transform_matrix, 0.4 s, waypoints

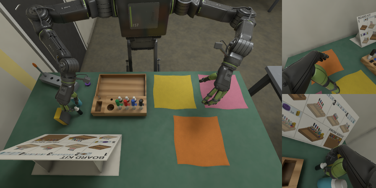R 518 -393 103, 3 -4 -100, 89 -45 4, 26, tips 15 26 124, 24 67 125, 7 68 125, -10 40 66, -22 39 60. L 522 257 203, -5 -46 -89, -99 11 0, 96, tips 15 12 123, 21 -106 124, 4 -106 125, -13 -107 122, -28 -104 102. Base. Camera 858 -33 760, -51 0 -86, 4 100 -2
right matrix: 0.450 0.893 0.028 0.518 0.893 -0.449 -0.040 -0.393 -0.023 0.043 -0.999 0.103; gripper: 0.026; thumb: 0.015 0.026 0.124; index: 0.024 0.067 0.125; middle: 0.007 0.068 0.125; ring: -0.010 0.040 0.066; little: -0.022 0.039 0.060
left matrix: -0.103 -0.993 -0.051 0.522 -0.881 0.115 -0.458 0.257 0.461 -0.003 -0.887 0.203; gripper: 0.096; thumb: 0.015 0.012 0.123; index: 0.021 -0.106 0.124; middle: 0.004 -0.106 0.125; ring: -0.013 -0.107 0.122; little: -0.028 -0.104 0.102
base: 0.000 0.000 0.000

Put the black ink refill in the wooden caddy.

right matrix: 0.450 0.893 0.029 0.518 0.893 -0.449 -0.040 -0.392 -0.022 0.044 -0.999 0.078; ring: -0.010 0.040 0.065; little: -0.021 0.039 0.059
